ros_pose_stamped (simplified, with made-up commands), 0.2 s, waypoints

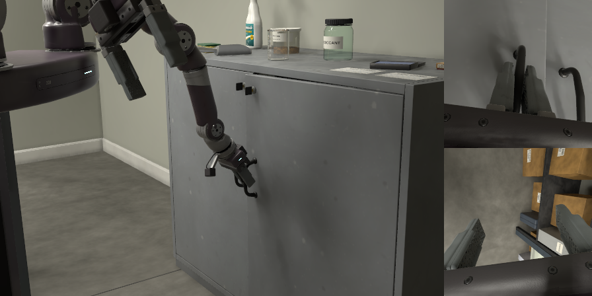R 446 -328 989, 48 -17 -86, 75 -43 50, 94. L 415 557 555, 40 42 -82, -73 68 -1, 16. Camera 713 -1084 1084, -22 94 -25, 98 22 -2
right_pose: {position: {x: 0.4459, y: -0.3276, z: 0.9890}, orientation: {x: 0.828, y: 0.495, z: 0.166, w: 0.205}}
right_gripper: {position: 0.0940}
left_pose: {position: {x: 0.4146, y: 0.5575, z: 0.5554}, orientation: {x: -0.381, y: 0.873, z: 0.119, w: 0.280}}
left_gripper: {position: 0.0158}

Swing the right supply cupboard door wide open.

right_pose: {position: {x: 0.4451, y: -0.3283, z: 0.9891}, orientation: {x: 0.828, y: 0.495, z: 0.167, w: 0.204}}
left_pose: {position: {x: 0.3891, y: 0.5191, z: 0.5542}, orientation: {x: -0.392, y: 0.870, z: 0.122, w: 0.273}}
left_gripper: {position: 0.0000}
